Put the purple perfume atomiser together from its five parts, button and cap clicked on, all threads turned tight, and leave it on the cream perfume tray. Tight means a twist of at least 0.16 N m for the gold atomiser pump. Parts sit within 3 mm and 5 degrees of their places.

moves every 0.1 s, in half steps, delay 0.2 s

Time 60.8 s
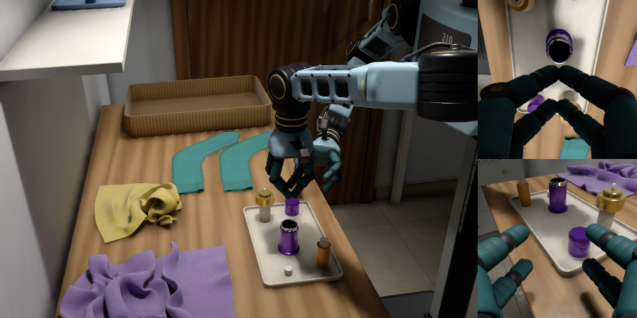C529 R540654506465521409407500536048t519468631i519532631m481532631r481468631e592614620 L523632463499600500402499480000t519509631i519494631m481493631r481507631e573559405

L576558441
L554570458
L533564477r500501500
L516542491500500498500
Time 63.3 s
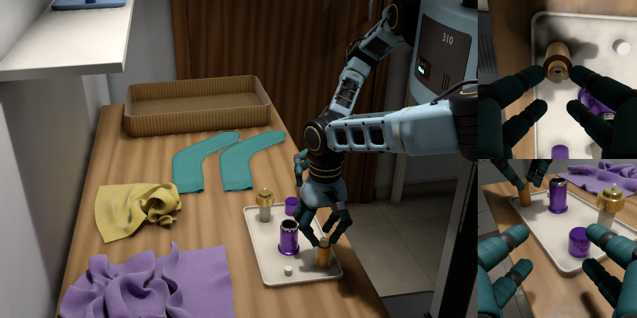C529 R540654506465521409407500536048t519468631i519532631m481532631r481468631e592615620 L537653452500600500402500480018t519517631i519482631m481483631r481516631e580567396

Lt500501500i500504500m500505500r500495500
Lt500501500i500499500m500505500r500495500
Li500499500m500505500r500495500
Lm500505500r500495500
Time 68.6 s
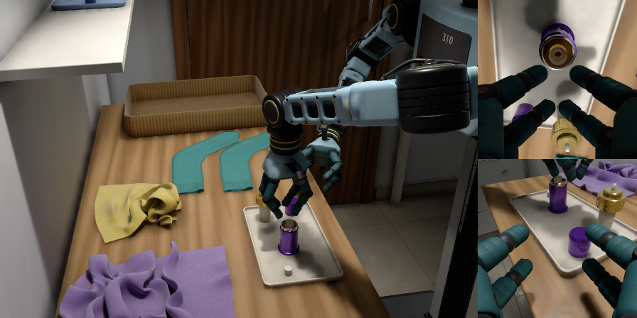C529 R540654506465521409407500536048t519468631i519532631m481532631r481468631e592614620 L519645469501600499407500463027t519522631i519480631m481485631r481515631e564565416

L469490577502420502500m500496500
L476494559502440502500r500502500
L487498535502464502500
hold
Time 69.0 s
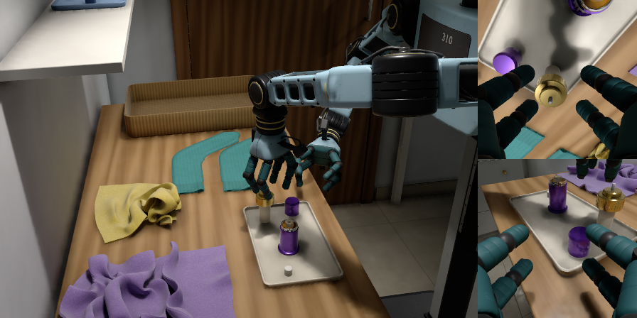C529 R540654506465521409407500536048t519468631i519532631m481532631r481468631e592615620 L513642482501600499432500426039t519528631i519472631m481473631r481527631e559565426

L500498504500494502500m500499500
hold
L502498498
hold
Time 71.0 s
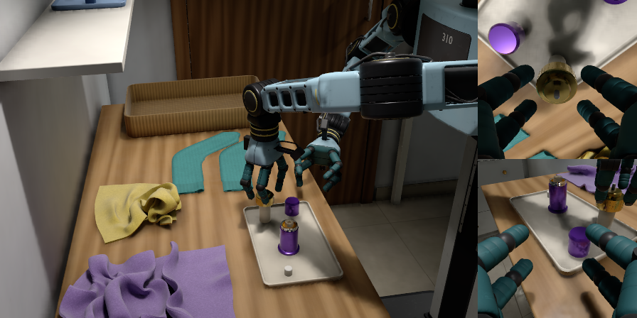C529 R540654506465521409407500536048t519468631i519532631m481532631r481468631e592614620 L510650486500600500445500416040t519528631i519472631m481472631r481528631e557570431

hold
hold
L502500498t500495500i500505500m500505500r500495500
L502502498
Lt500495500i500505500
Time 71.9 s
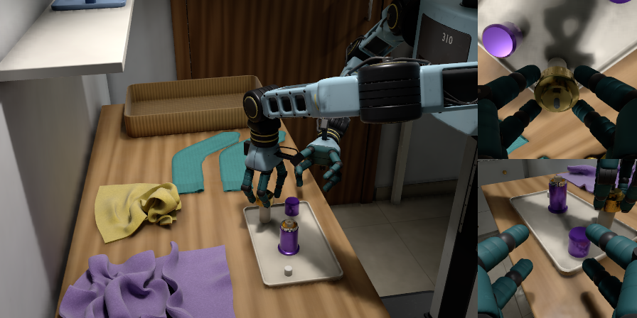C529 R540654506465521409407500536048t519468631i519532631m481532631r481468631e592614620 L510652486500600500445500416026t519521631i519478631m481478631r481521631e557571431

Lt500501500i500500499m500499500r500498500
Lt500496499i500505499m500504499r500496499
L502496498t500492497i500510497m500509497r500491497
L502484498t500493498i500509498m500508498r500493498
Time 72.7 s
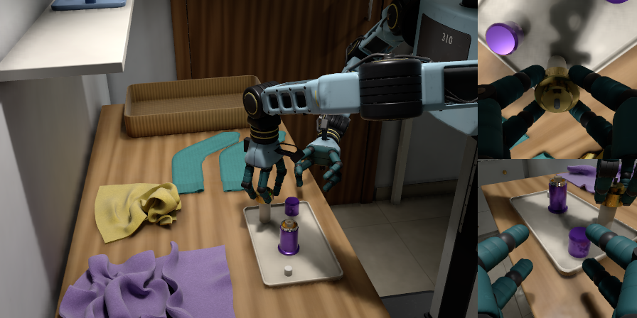C529 R540654506465521409407500536048t519468631i519532631m481532631r481468631e592614620 L510649486500600500445500416019t519517631i519482631m481482630r481518631e557570431

R477488423498518502500 L509420484500484500500t500495498i500510497m500507498r500490497
R475488411498522502500 L518438459500462500500t500494498i500511496m500508497r500489496
R472486403498524502500 L528456437500440500500i500513495m500509497r500488496
R472486401498526500500 L537472415500420500500
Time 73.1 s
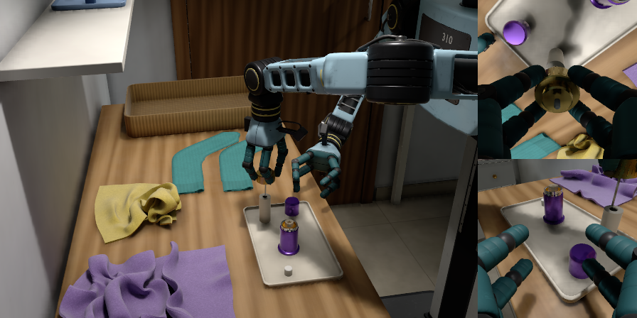C529 R537653496458520411410500543048t519468631i519532631m481532631r481468631e593623613 L511636485500600500450500414018t519516630i519482631m481483630r481518630e559562429

R472484399498526500500 L540484404500408498500i500512496
R472484401498526500500 L542496404500406498500
R474486405498526500500 L539504412500412498500
R475494417500522502500e541526368 L533512431500432498500
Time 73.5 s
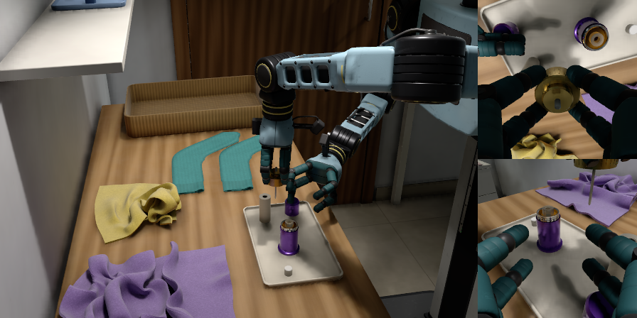C529 R531651480446518418416500555048t519468631i519532631m481532631r481468631e600637593 L517631472499600500492500400016t519515630i519482631m481484630r481518630e565557417

R479504433500518500500e528512391 L524516449500450498500
R482518453e513504423 L515514471
R485530469e502500450 Lt499498499i500510497m500504499r500490497
R485540479500502500500e495500466 Lt499499500i500508498m500501500r500492498
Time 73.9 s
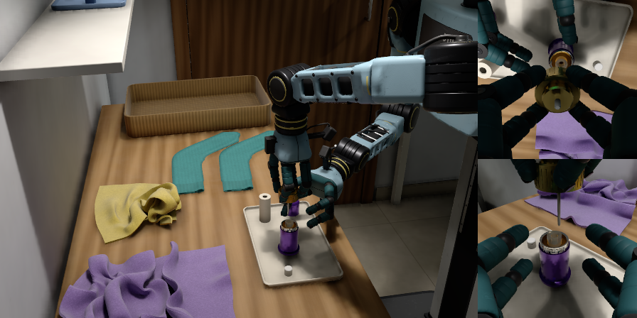C529 R526651465436517425424500565048t519468631i519532631m481532631r481468631e608642568 L522633460500600500531500405016t519514630i519482631m481485629r481518630e572557407

R487544484 Li500508497r500492497
R487542486 Li500509497r500490497
R489538486 Lm500503499r500491497
R494526492
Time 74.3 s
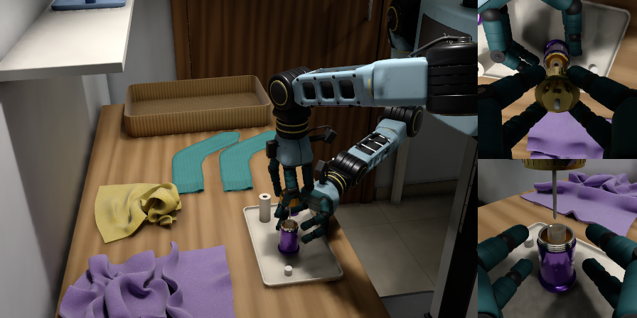C529 R524657462435517426425500566048t519468631i519532631m481532631r481468631e607642563 L522634459500600500532500405017t519515630i519482631m481484630r481518631e572557406

R498514496 L502498500500498500500
hold
L502498502
hold
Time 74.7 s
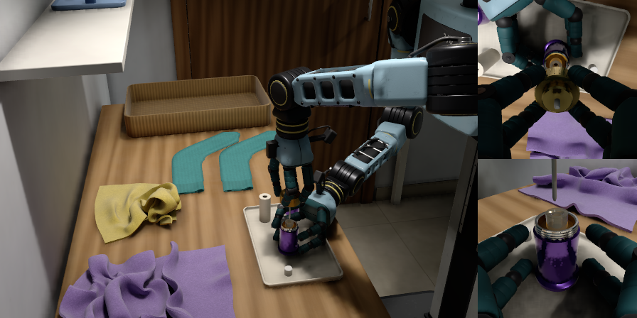C529 R523661460435517426425500566048t519468631i519532631m481532631r481468631e606642560 L522634459500600500533500406018t519517631i519482631m481482630r481518631e573557406

hold
hold
hold
R500498504 L500498504
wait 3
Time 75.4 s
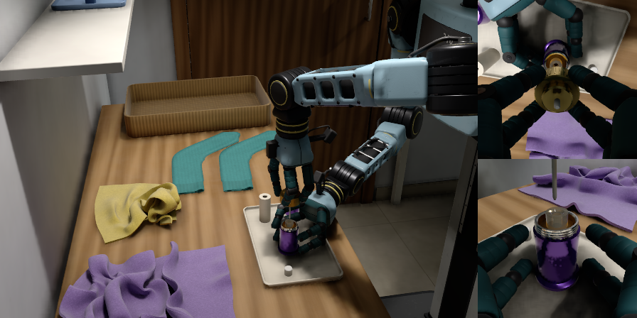C529 R523661461435518426425500566048t519468631i519532631m481532631r481468631e606642561 L522634459500600500533500406018t519517631i519482631m481482630r481518630e572557406

hold
R504498498 L502508502
L502516502
L502526502
L502532500
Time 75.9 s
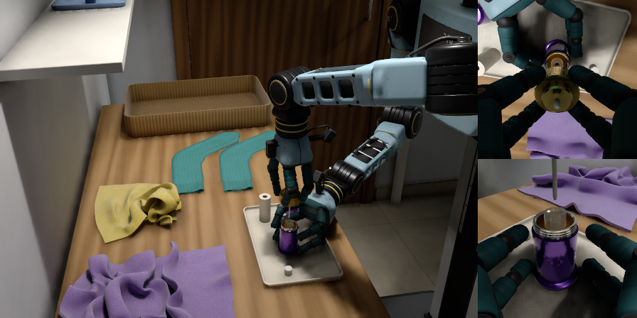C529 R523661460435518426425500566048t519468631i519532631m481532631r481468631e606642560 L522634459500600500533500406018t519517631i519482631m481482630r481518630e572557407

L502542500
L502550502
L502548502e488518508
L502542502e490512508
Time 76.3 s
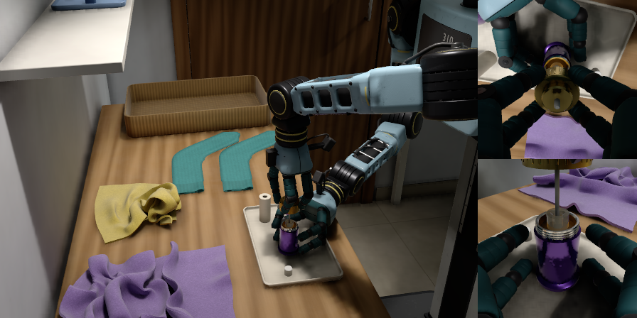C529 R523661460435518426425500566048t519468631i519532631m481532631r481468631e606642560 L522639459501600500533500406018t519517631i519482631m481482630r481518630e571559407

L502532502t499495499i501510497m501507498r501491497
L502524502t499496498i501508497m501506498r501492497
L502516502i501508497m501506498r501492497
Li501508497m501506498r501492497
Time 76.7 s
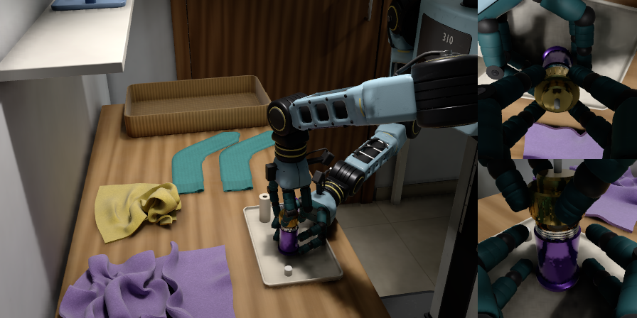C529 R523661460435518426425500566048t519468631i519532631m481532631r481468631e606642560 L522647459501600500533500406018t519517631i519482631m481482630r481518630e570562408

Li501509497m501506498r501491497
Lt499495499i501510497m501507498r501490497
Lt499494499i501511496m501509498r501489496
Li501512496r501488496
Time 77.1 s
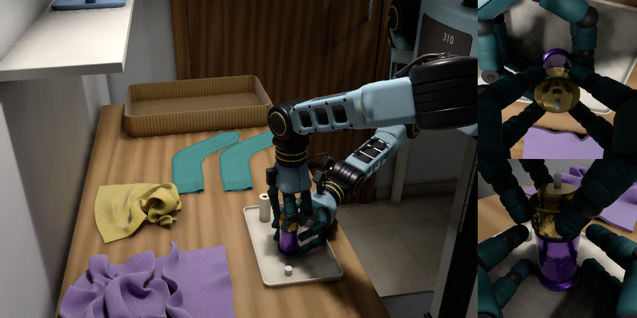C529 R523661460435518426425500566048t519468631i519532631m481532631r481468631e606642560 L522649459500600500533500406018t519517631i519483631m481482630r481518630e569562408

Rt500505500i500495500m500495500r500505500 L500500500t499492497i501514494m501512496r501485494
Li501515494m501512496r501485494
Rt500505500i500495500m500495500r500505500 L500498500t499492497i501515494m501512496r501485494
Rt500505500i500495500m500495500r500505500 Li501515494m501512495r501485494
Rt500505500i500494500m500494500r500506500 Li501515494m501512495r501485494
Rt500505500i500494500m500494500r500506500 Lt499494498i501512496m501510497r501488496
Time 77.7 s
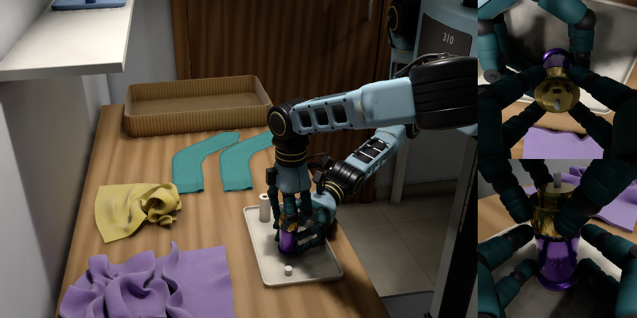C529 R523661460435518426425500566039t519473631i519528631m481528631r481472631e606642560 L522649459500600500533500406017t519517630i519483630m481482630r481517630e569562408

Rt500501500i500499500m500499500r500501500 L502498502500526502500t499495499i501510497m501507498r501490497
Rt500504499i500493498m500493498r500507498 L502500502500570502500i501510497m501507498r501490497
Rt500508498i500486496m500486496r500514496 L502500502500610500500i501510496m501508497r501490496
Rt500511496i500482494m500482494r500518494 L502500502500634500500i501511496m501509497r501489496
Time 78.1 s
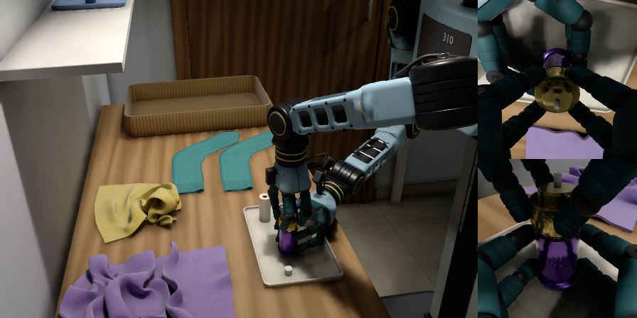C529 R523661460435518426425500566034t519475631i519525632m481526632r481475632e606642560 L522649459500600500527500404018t519517630i519482631m481482630r481518630e569562408

L502500502500642500500t499493498i501513495m501510497r501487495
L502500502500644500500t499492497i501514494m501512496r501486494e500508498
Rr500516495 L500500502500646500500i501515494m501513496r501485494
L500500502500646500500i501515494m501513495r501485494
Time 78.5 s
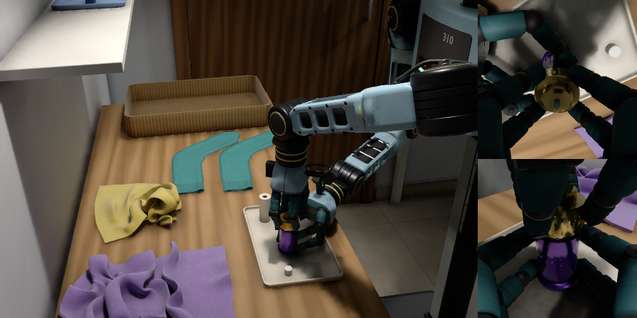C529 R523661460435518426425500566031t519476630i519524631m481524631r481476631e606642560 L522649459500600500454500411018t519517630i519482631m481482630r481517630e570564407

L500500502500646502500i501515494m501513495r501486494
L502500502500644502500i501515494m501513496r501486495e500502500
L502500502500644502500
L502500502500644500500
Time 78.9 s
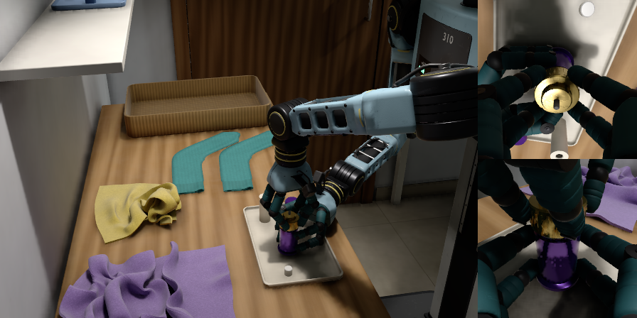C529 R523661460435518426425500566031t519476630i519524631m481524631r481476631e606642560 L522649459500600500403500475017t519516630i519482631m481482630r481517630e570565407

L502500502500646500500i501515494m501513495r501485494
L502500500500646500500
L502500500500646500500
L502500500500644500500e500502500
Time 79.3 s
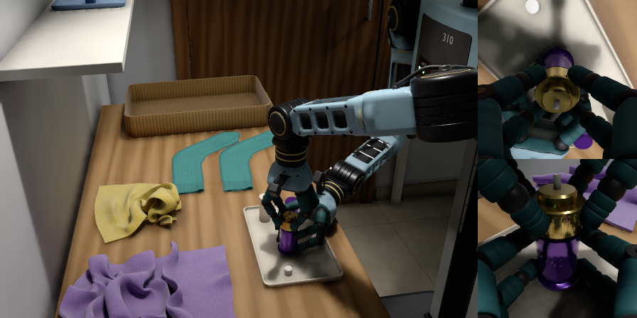C529 R523661460435518426425500566031t519476630i519524631m481524631r481476631e606642560 L522649459500600500422500563017t519516630i519483631m481482630r481517630e570566407

L502500502500644500500
L502500502500644500500i501515494m501513495r501485494
L500500502500646500500i501515494m501512495r501485494
L500500500502646500500i501515494m501512495r501485494
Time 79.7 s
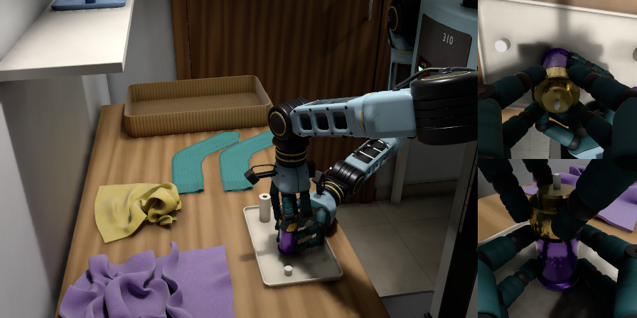C529 R523661460435518426425500566031t519476630i519524631m481524631r481476631e606642560 L522649459500600500484500599017t519516630i519483630m481482630r481517630e570567407

L500500500502644500500i501515494m501512495r501485494e500500500
L502500500500644500500i501515494m501512496r501485494
L502500502500644500500i501515494m501512496r501485494
L502500502500646500500i501515494m501512496r501485494
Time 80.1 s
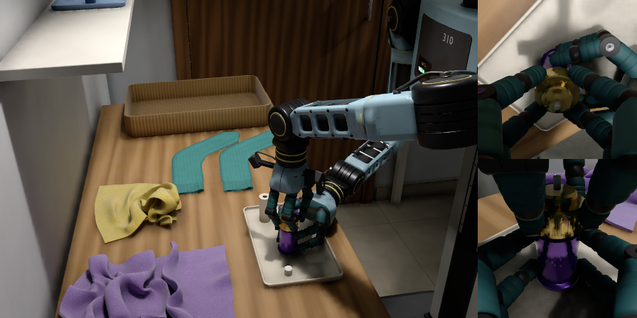C529 R523661460435518426425500566031t519476630i519524631m481524631r481476631e606642560 L522649459500600500570500571017t519517630i519483630m481483630r481517630e570567406

L500500502500646500500i501515494m501512496r501485494
L500500500500646500500i501515494m501512496r501485494
L500500500500644500500i501515494m501512496r501485494
L502500500500644500500i501515494m501512496r501485494e498500502
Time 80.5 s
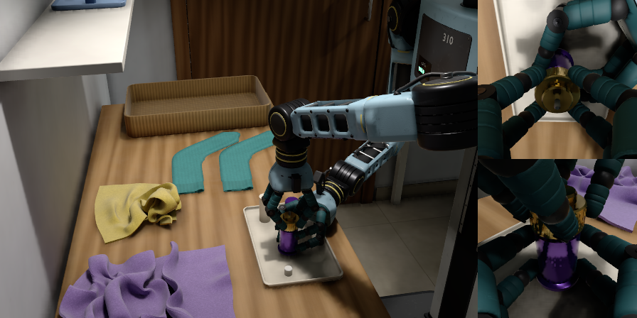C529 R523661460435518426425500566031t519476630i519524631m481524631r481476631e606642560 L522649459500600500600500496018t519517630i519483630m481482630r481517630e570569406

L502500502500620500500i501515494m501512496r501485494
L502500502500576500500i501515494m501512496r501485494
Li501515494m501512496r501485494
Li501515494m501512496r501485494
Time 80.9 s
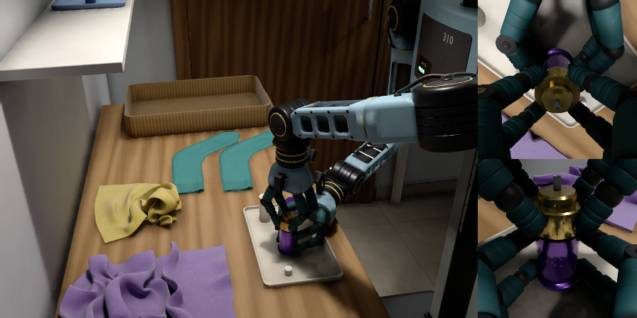C529 R523661460435518426425500566031t519476630i519524631m481524631r481476631e606642560 L522649459500600500573500432018t519516630i519483630m481482630r481517630e570569406

Li501515494m501512496r501485494
Li501515494m501512496r501485494
Lt499494498i501511496m501509497r501489496
L500498502t500498499i500504499m500503499r500496499
L500498502500498500500t500501500i500499500m500499500r500501500
L500498502500484500500t500503500i500497500m500497500r500503500
L502498502500462500500t500505500i500495500m500495500r500505500
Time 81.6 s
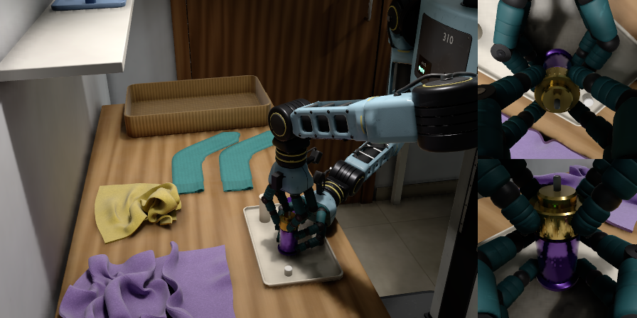C529 R523661460435518426425500566031t519476630i519524631m481524631r481476631e606642560 L522649459500600500571500429019t519517630i519482631m481482630r481518630e570569406

L502498500498426500500t499508500i500492500m500492500r500508500
L502498500498392500500t499508501i500493500m500493501r500508501
L500498502500368500500t499505501i500496500m500496501r500504501
L500498502500358502500t500501500m500499501e498492504
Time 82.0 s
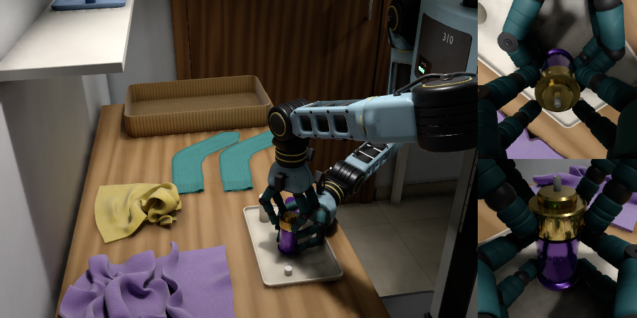C529 R523661460435518426425500566031t519476630i519524631m481524631r481476631e606642560 L522649459500600500591500458035t519525631i519475631m481475630r481525631e570569406

L502498502500354502500
L502498502500354500500
L502496502500354500500
L502498500500354500500
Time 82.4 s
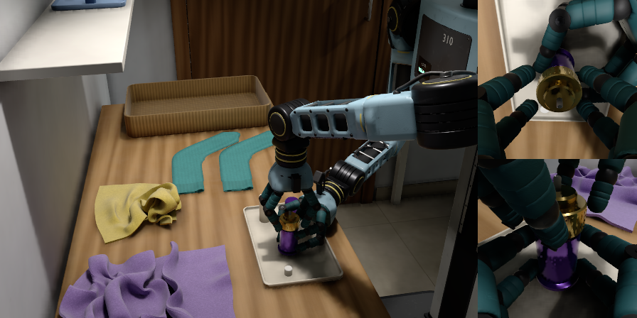C529 R523661460435518426425500566031t519476630i519524631m481524631r481476631e606642560 L522649459500600500596500528037t519526631i519473631m481473631r481527631e570568406

L502498500500354500500
L502498502500354500500e498494502
L502498502500354500500
L502500502498354500500
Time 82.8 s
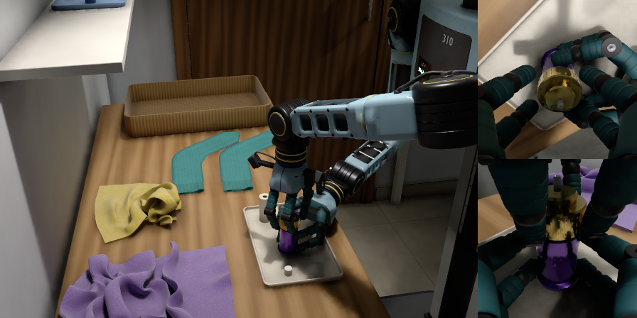C529 R523661460435518426425500566031t519476630i519524631m481524631r481476631e606642560 L522649459500600500533499594037t519526631i519473631m481474631r481527631e570568406

L502500502498354500500
L502500502498354500500e498492504
L502498502500354500500
L502498502500354500500
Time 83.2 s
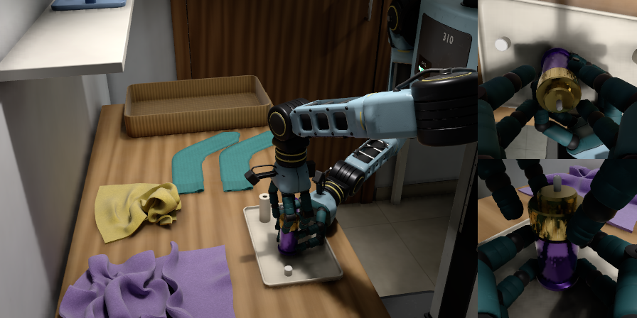C529 R523661460435518426425500566031t519476630i519524631m481524631r481476631e606642560 L522649459500600500452500588037t519526631i519473631m481474631r481527631e570567406

L500498502500354500500
L500498502498354500500
L500498502498354500500e496492506
L502498502498354500500
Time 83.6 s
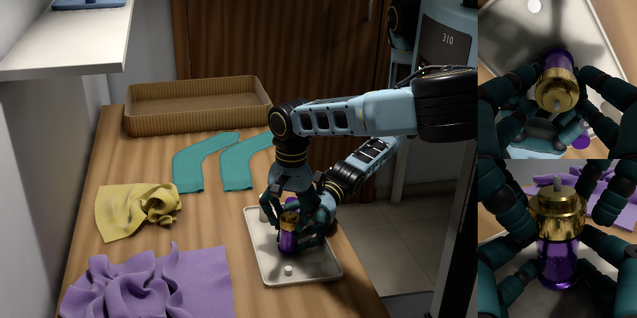C529 R523661460435518426425500566031t519476630i519524631m481524631r481476631e606642560 L522649459500600500403500523037t519526631i519473631m481474631r481527631e570566407

L502500502500354500500
L502500502500362500500
L502500502500400500500
hold
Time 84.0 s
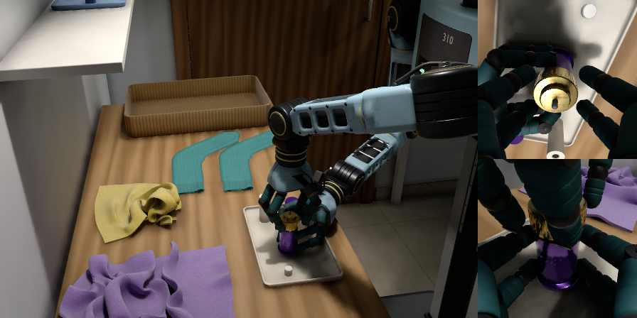C529 R523661460435518426425500566031t519476630i519524631m481524631r481476631e606642560 L522649459500600500413500451037t519526631i519473631m481474631r481527631e570565407

L502498502
hold
hold
hold
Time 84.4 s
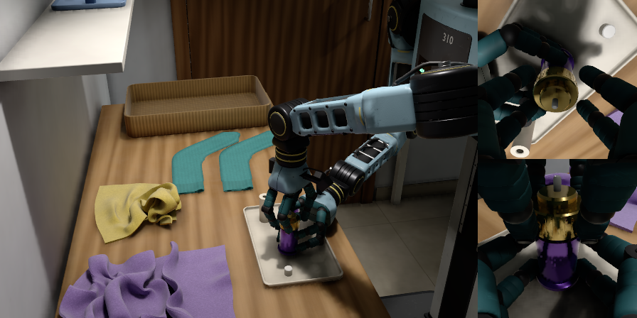C529 R523661460435518426425500566031t519476630i519524631m481524631r481476631e606642560 L522649459500600500434500425037t519526631i519473631m481474631r481527631e570565407

L502500502t500496501i500505500m500505500r500494500
L502502504
Lt500496500m500505500r500494500
Lt500494500i500504500m500505500r500494500
Rt500509498 Lt500494500i500504500m500505500r500494500
Lt500495500i500504500m500505500r500494500
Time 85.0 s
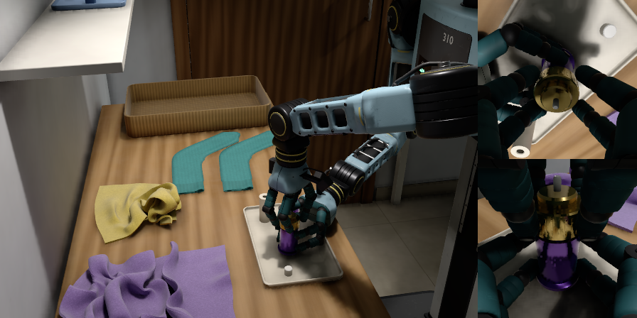C529 R523661460435518426425500566031t519476630i519524631m481524631r481476631e606642560 L522649460500600500433500425029t519523631i519477631m481478631r481522631e569565407

L502498502500510500500t500498499i500502500m500503499r500497499
L502498502500528500500t500495498i500507498m500508497r500492497
L502500502500564500500t500492497i500513496m500513495r500488495e500500500
L502498502500600500500t500493497i500512496m500511496
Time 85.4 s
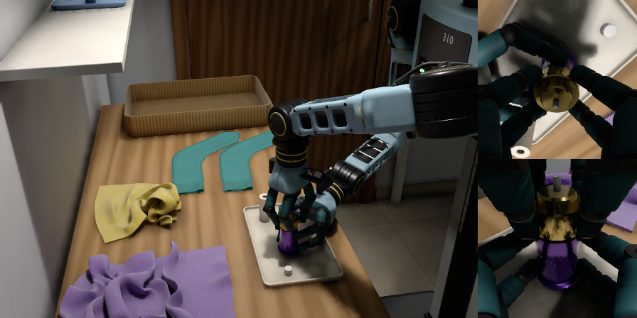C529 R523661460435518426425500566031t519476630i519523631m481524631r481476631e606642560 L522649460500600500433500426024t519519632i519479631m481481632r481518632e569565407

L502498502500626500500t500495498i500509497m500509497r500491497
L502498502500638500500t500494498i500510496m500510496r500490496
L502498500500642500500t499493498i500512496m500511496r500488496e500502500
L502498500500642500500m500512496r500488495
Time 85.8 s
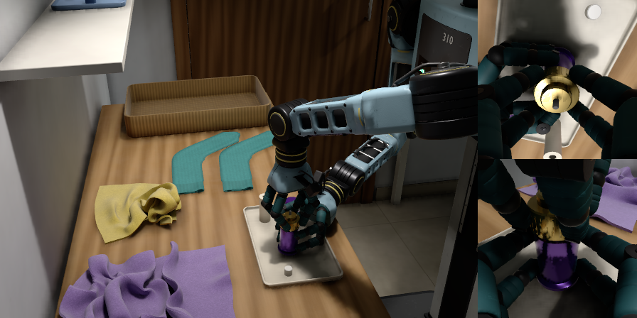C529 R523661460435518426425500566031t519476630i519523631m481524631r481476631e607642560 L522649460500600500406500465021t519518630i519481631m481482631r481517631e569565407

L502498500500642500500
L502498502500642500500
L502498502502642500500
L500498502502642500500e500500500
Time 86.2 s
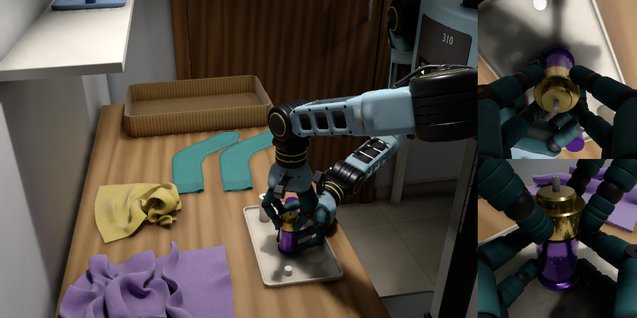C529 R523661460435518426425500566031t519476631i519523631m481524631r481476631e607642560 L522649460500600500410500544021t519518631i519481631m481482631r481517631e570566407

L500498502502642500500
L500498502500642502500
L502498502500642502500
L502498502500642500500
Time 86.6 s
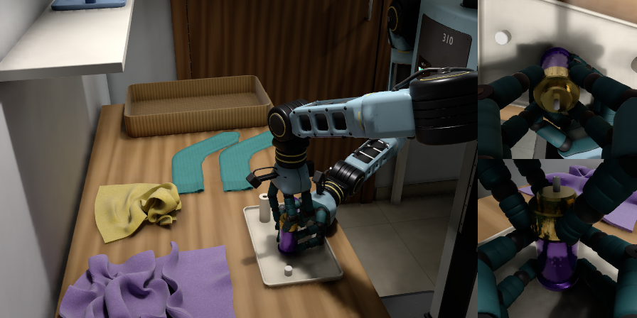C529 R523661460435518426425500566031t519476631i519523631m481524631r481476631e606642560 L522650460501600500471500596021t519518631i519481631m481482631r481517631e570567407

L502498502502642500500
L500498502502642500500e500500500
L500498502502642500500
L500498502500642500500
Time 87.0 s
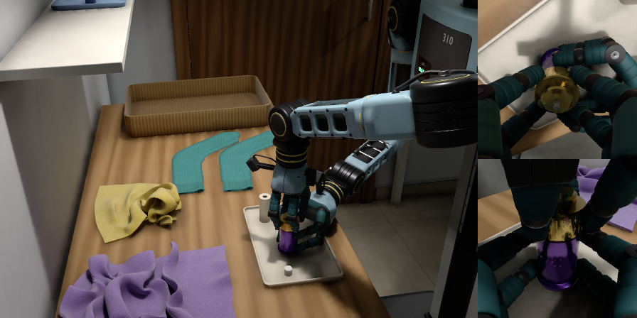C529 R523661460435518426425500566031t519476630i519524631m481524631r481476631e606642560 L522650460500600500558500581021t519518631i519481631m481482631r481517631e570568406

L502498502500642500500
L502498502500642500500
L502498502500642500500
L502498502500634498500
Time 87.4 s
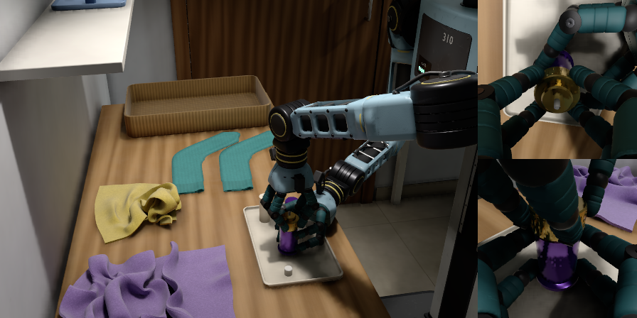C529 R523661460435518426425500566031t519476630i519524631m481524631r481476631e606642560 L522650460500600500599500513021t519518631i519481631m481483631r481517631e570568406

L502498502500596498500
hold
L502498502500518500500
Lt500495499i500507498m500507498r500492498
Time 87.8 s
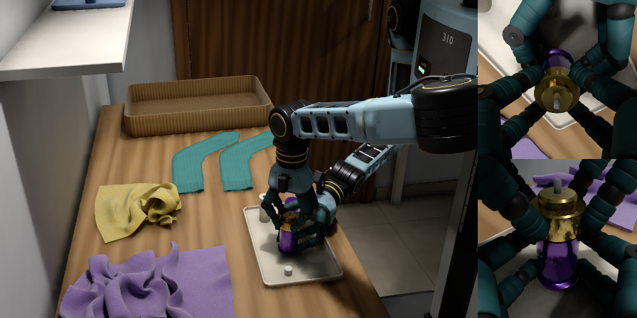C529 R523661460435518426425500566031t519476630i519524631m481524631r481476631e607642560 L522650460500600500587500450021t519518631i519481631m481483631r481517631e570569406

hold
Lt500495498r500492497
Lt500497499i500504499m500504499r500495499
L500496502t499500500i500501500m500501500r500499500
L500496502500492500500t500502500i500498500m500498500r500502500
L502496502500476500500t500504500i500496500m500496500r500504500e498490504
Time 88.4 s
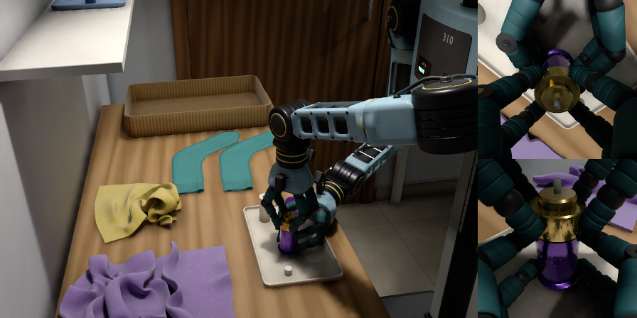C529 R523661460435518426425500566031t519476630i519524631m481524631r481476631e607642560 L522650460500600500583500444022t519519631i519480631m481482631r481518631e570569406

L502496502500446500500t500507500i500492500m500492500r500508500
L502498502500410500500t500507500m500492500r500509499
L502498502500382500500t500504500i500497500m500495500r500506499
L500498502500366500500t500501500r500502500
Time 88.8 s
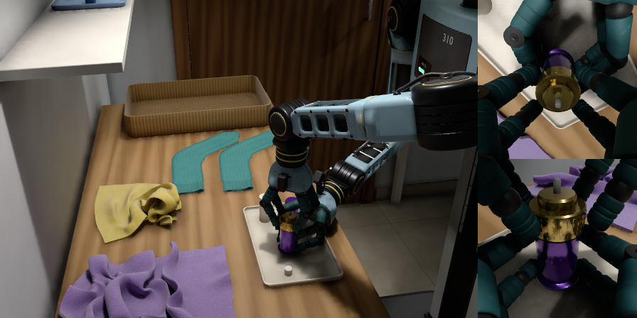C529 R523661460435518426425500566031t519476630i519524631m481524631r481476631e606642560 L522649460500600500594500466036t519526631i519474631m481475631r481525631e570568406

L502498502500362500500
L502500502500360500500r500499500e498498502
L502500502500360500500
L502500500498360500500
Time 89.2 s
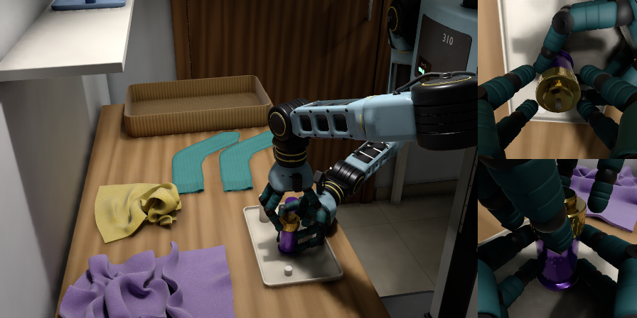C529 R523661460435518426425500566031t519476630i519524631m481524631r481476631e606642560 L522649460500600500594500533038t519527631i519473631m481473631r481527631e570568406

L502498500498360500500e498492504
L502498502498360500500
L502498502500360502500
L502498502500360502500
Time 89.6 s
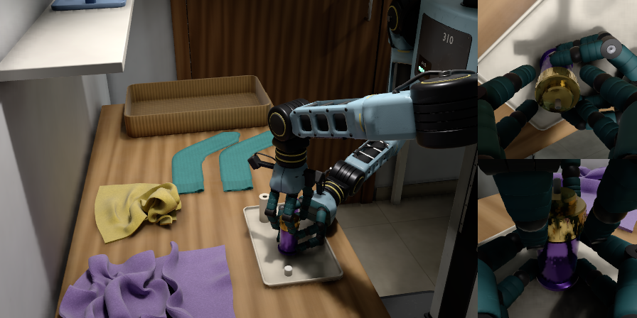C529 R523661460435518426425500566031t519476630i519524631m481524631r481476631e606642560 L522649460500600500542500591037t519527631i519473631m481473631r481527631e570568406

L500500502500362500500
L500500502500362500500e496492506
L502500502500360500500
L502498502498360500500
